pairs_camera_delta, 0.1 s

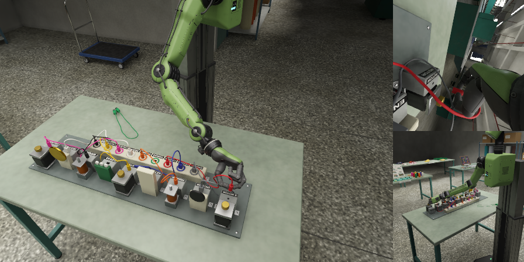R 114 190 778, -4 89 -45, 100 3 -3, 2, tips 18 34 106, 20 57 108, 7 45 63, -10 43 56. Base. Camera 796, -1 -75 -66

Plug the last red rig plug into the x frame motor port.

position x=-5 y=+19 z=+15 rotation rx=+0.0 ry=+2.0 rz=-2.3 grip=-2 thumb thumb_x=+1 thumb_y=+7 thumb_z=-3 index index_x=+1 index_y=-8 index_z=-5 middle middle_x=+0 middle_y=+0 middle_z=+0 ring ring_x=+0 ring_y=+0 ring_z=+0 | base forward=+0 left=+0 turn_left=+0.0
